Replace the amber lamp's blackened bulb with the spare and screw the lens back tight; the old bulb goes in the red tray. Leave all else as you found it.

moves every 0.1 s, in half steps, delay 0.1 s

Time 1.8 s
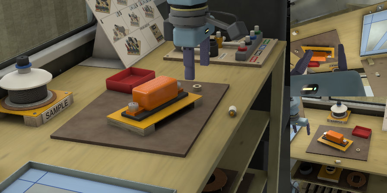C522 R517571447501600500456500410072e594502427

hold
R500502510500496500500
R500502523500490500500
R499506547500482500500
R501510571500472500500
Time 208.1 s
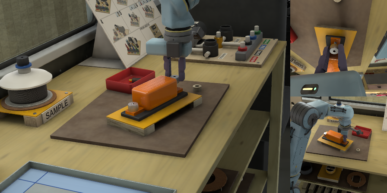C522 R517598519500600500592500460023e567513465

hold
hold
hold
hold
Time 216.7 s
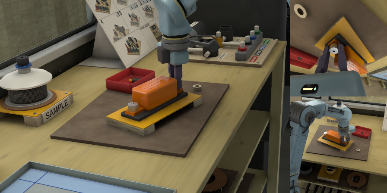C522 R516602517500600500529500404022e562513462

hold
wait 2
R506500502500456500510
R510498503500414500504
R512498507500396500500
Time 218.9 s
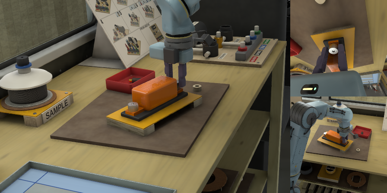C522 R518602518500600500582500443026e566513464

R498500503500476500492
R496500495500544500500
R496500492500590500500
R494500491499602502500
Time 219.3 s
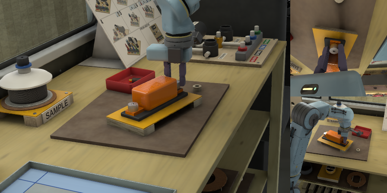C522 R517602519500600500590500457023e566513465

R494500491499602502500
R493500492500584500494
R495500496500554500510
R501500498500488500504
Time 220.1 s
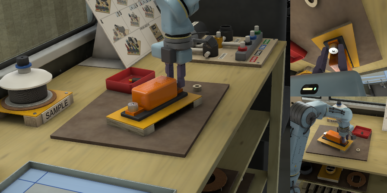C522 R517602518500600500571500430027e565513463

R500500510502426501500
R498500503500478500492
R496502495498544499500
R496502492500590500500
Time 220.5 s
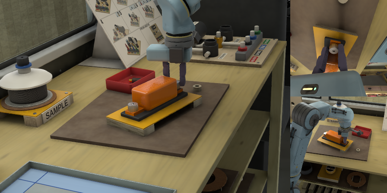C522 R518602519500600500595500470026e567514466

R494502491500604500500
R494502491500602500500
R495502494500582500495
R495500496500554500510
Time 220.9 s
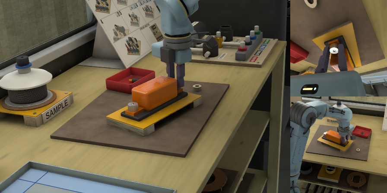C522 R516602517500600500554500416022e564513463

R503502500500490500504
R508502503500428500500
R510500507500398500500
R507498508500396500500
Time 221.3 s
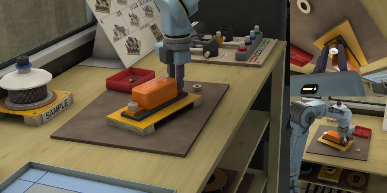C522 R517602517500600500555500417026e564513463

R503498510500408500500
R500500510500428500500
R498502503500478500492
R498500496500544500500
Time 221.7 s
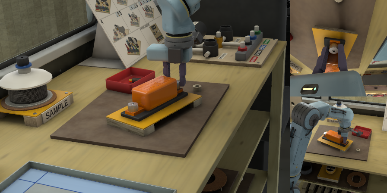C522 R518602519500600500595500470026e567514466

R496500492500588500500
R494500491500602500500
R493500492500600500495
R493500492499582502500
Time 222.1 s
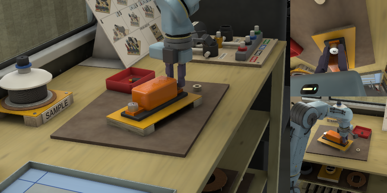C522 R517602518500600500568500426022e565513464

R495500496499552502510
R501500498500490500504
R506500502500428500500
R510500507500400500500
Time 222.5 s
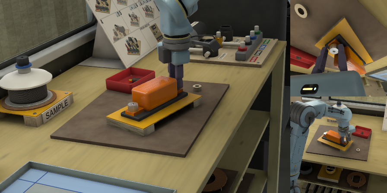C522 R516602517500600500540500408027e563513462

R508500509500398500500e510500513
R503500510500408500500
R498500509500424500500
R498500506500476500492
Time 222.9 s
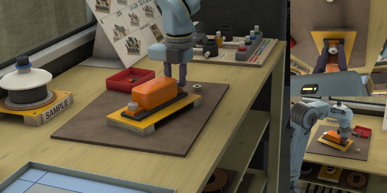C522 R518602519500600500591500458026e566513465

R498500496500544500500
R496500492500590500500
R494500491500604500500
R493500490500602500500
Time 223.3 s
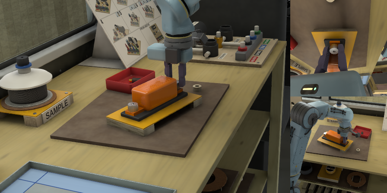C522 R517602519500600500581500442023e565513464

R493500492500582500494
R495500496499554502510
R501500498500490500504
R506500502500428500500
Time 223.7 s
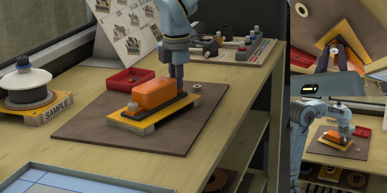C522 R516602517500600500534500406026e562513462

R508500506500400500500
R508500509500396500500
R504500511500406500500
R500500510500426500500
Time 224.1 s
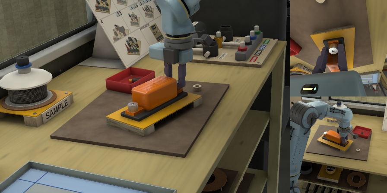C522 R517602518500600500583500444027e566513464

R496500505500478500492
R498500496500546500500
R497500490500590500500
R494500491500602500500
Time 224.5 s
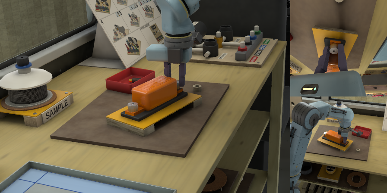C522 R517602519500600500590500457023e566513465

R494500491500602500494
R495500494500584500500
R495500496500560500500
R497500498500532500500
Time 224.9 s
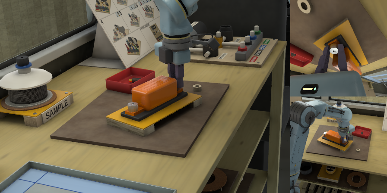C522 R516602517500600500541500409022e563513462

hold
hold
R504500501500456500510
R509500502500414500504
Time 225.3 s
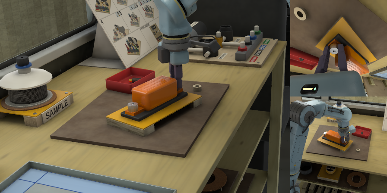C522 R516602517500600500527500404022e562513461

R508500506500398500500
R506500509500396500500
R504500511500408500500
R501500508500428500500
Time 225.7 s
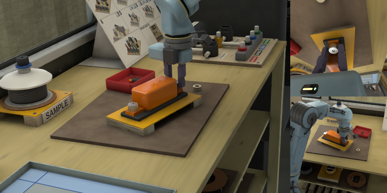C522 R517602518500600500583500444026e566513465

R498500503500478500492
R497500498500544500500
R496500492499590502500
R494500491499604502500
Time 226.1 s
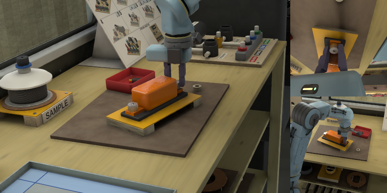C522 R517602519500600500591500458022e566513466

R493500492500600500495
R495500494500582500500
R495500496500552500510
R503500500500490500504
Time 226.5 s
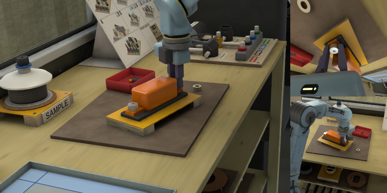C522 R516602517500600500541500409022e563513462

R508500503500430500500
R511500506500400500500
R507500508500396500500
R503500510500408500500
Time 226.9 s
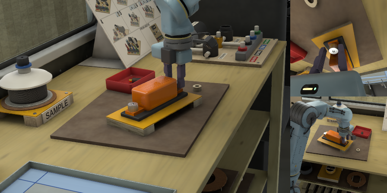C522 R517602518500600500571500429032e565513464

R498500509500428500500
R498500503500478500487e496502499
R498500496500546500500
R496500492500588500500
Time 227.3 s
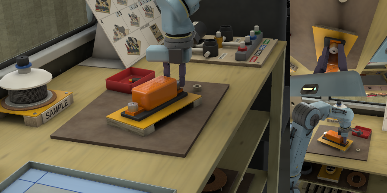C522 R517602519500600500595500470023e566514466

R494500491500604500500
R493500492500604500494
R494500495500584500500
R495500496500552500510
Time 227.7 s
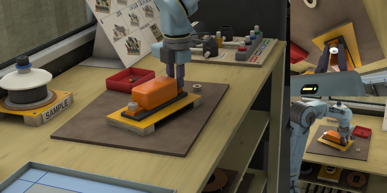C522 R516602517500600500553500415022e563513462

R503500500500490500504
R509500502500428500500
R509500504500400500500
R506500509502394501500
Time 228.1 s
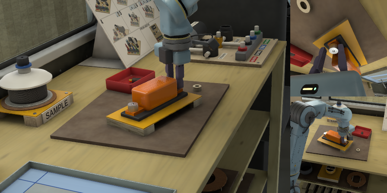C522 R517602517500600500555500417032e563513462

R504500511502408501500
R501500508500430500500
R498500503500476500489
R495502496500544500500
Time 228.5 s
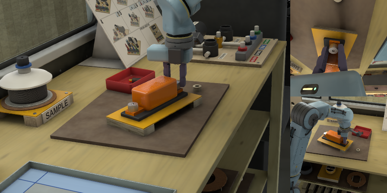C522 R518602519500600500595500469026e567513466

R496500492500590500500
R494500491499602502500
R493500492499600502494
R494500495500584500500
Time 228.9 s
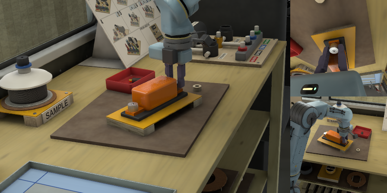C522 R517602518500600500568500427023e564513463

R497500498500554500510
R503500500500488500504
R509500502500428500500
R511500506500402500500
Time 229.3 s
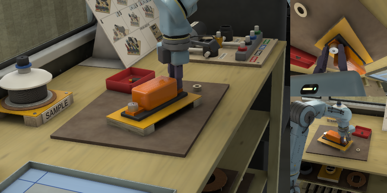C522 R516602517500600500541500409027e563513462

R508500509500396500500
R503500510500408500500
R498500509500428500500
R496500505500476500492
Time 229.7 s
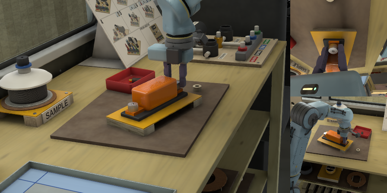C522 R518602519500600500591500458027e567513465

R498502496500546500500
R496502492500590500500
R494502491500604500500
R493502492500602500500
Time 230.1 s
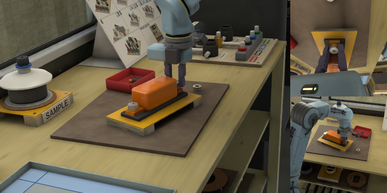C522 R517602518500600500581500442023e565513465

R493502492500582500494
R495502496500552500510
R501502498500490500504
R507502500500430500500
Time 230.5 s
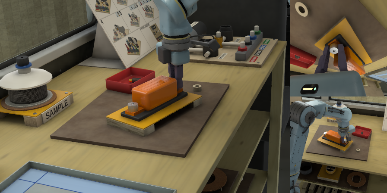C522 R516602517500600500534500406023e563513462

R511500506500400500500
R508498509500396500500
R504498511500408500500
R498500509500428500500
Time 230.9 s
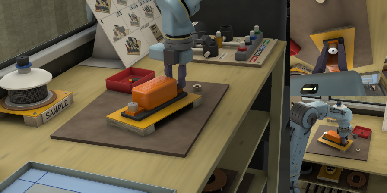C522 R518602518500600500583500444026e566513465

R496502505500478500492
R497500498500544500500
R496500492500588500500
R493500490499606502500e478496476
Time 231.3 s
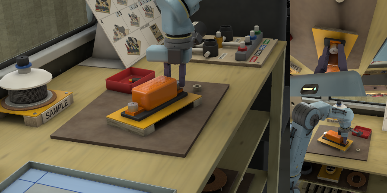C522 R517602519500600500591500458023e566514466

R493500490499602502500
R493500492500582500495
R495500496500552500510
R501500498500490500504
